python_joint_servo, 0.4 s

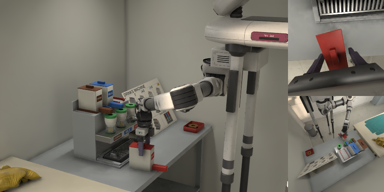R joints -94 96 111 135 101 70 131, 523 165 95, 0 0 -100, 15 -99 0, 78. Torso joints 658. Base. Camera -329 1718 878, 46 -84 -28, -88 -48 0
arm.servo_j([-1.645, 1.679, 1.944, 2.350, 1.759, 1.228, 2.278])
arm.gripper.move(0.078)
torso.move(0.658)
base.move(0.000, 0.000, 0.000)

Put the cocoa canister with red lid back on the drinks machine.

arm.servo_j([-1.623, 1.646, 2.005, 2.322, 1.816, 1.209, 2.262])
arm.gripper.move(0.050)
